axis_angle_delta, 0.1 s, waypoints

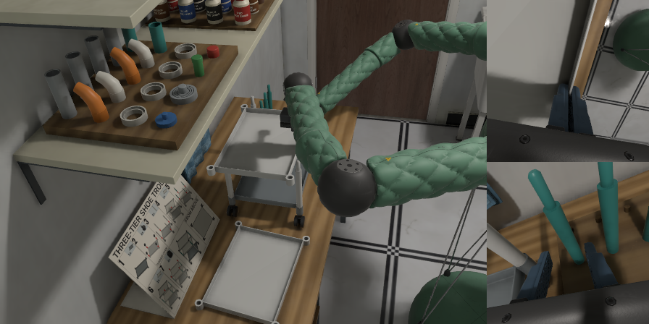R 945 -274 103, 89 1 -45, -5 -99 -13, 43. L 719 104 345, -2 0 -100, -100 0 2, 3. Base. Camera 447 1259 1298, 29 -70 -65, -95 -30 -10

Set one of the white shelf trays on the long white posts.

right position: -0.1 -0.3 -1.0; rotation: -0.89 -0.33 0.32 6.5
left position: 0.5 -5.6 -0.2; rotation: -0.07 -0.15 -0.99 3.2; gripper: 0.0
base: 0.0 0.0 0.0
